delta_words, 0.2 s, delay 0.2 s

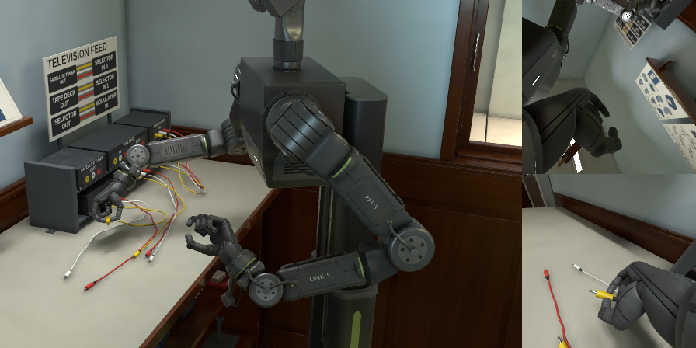R -391 810 1706, 15 84 -52, -99 9 -15, 1, tips 15 28 90, 15 47 92, 5 37 56, -8 35 50, -18 34 45. L -132 601 1252, -89 -41 -22, 2 43 -90, 11, tips 14 -23 91, 14 -56 92, 6 -37 63, -8 -34 56, -18 -33 50. Base. Camera 892, 1 36 93, 100 -3 0

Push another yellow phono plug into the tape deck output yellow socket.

R right 16 up 36 away 63 tipaway 1 cw 19 tipright 7 close 1t501505498i501495498m500501498r499501499l500500499 L right 0t500501500i500500500m500500500r500500499l501500499 B500500500
